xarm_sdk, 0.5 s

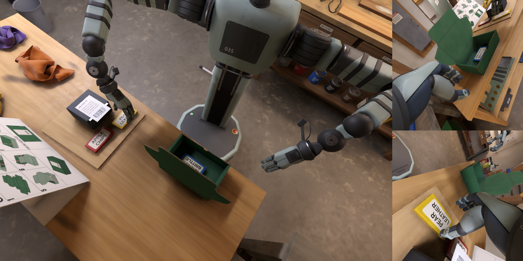R 422 -349 64, 24 -4 -97, 15 99 -1, 69, tips 12 -2 104, 17 80 105, 3 80 105, -10 80 102. L 418 240 161, -1 -22 -98, -76 64 -13, 26, tips 13 -20 104, 17 -59 105, 4 -59 105, -10 -59 102. Base. Camera 740 19 805, -45 -8 -89, -37 92 11
right.set_servo_cartesian([421.7, -348.8, 64.5, -179.5, 13.9, 171.3])
right.set_gripper_position(725)
right.move_thumb(12.4, -1.6, 104.5)
right.move_index(17.4, 79.6, 105.5)
right.move_middle(3.1, 79.9, 105.4)
right.move_ring(-10.4, 80.0, 102.4)
left.set_servo_cartesian([417.6, 240.3, 160.8, -172.2, -9.9, -131.3])
left.set_gripper_position(277)
left.move_thumb(12.8, -19.9, 104.4)
left.move_index(17.3, -58.6, 105.1)
left.move_middle(3.5, -59.0, 105.1)
left.move_ring(-10.5, -59.2, 102.3)
base.move(0.0, 0.0, 0.0)

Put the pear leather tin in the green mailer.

right.set_servo_cartesian([422.0, -357.9, 23.7, -179.3, 14.0, 171.4])
right.set_gripper_position(722)
right.move_thumb(12.6, -1.6, 104.5)
right.move_index(17.4, 79.8, 105.4)
right.move_middle(3.1, 80.1, 105.4)
right.move_ring(-10.4, 80.2, 102.3)
left.set_servo_cartesian([417.9, 240.2, 160.6, -172.1, -10.0, -131.3])
left.set_gripper_position(280)
left.move_thumb(12.6, -19.9, 104.4)
left.move_index(17.3, -58.3, 105.2)
left.move_middle(3.6, -59.0, 105.0)
left.move_ring(-10.4, -58.9, 102.5)
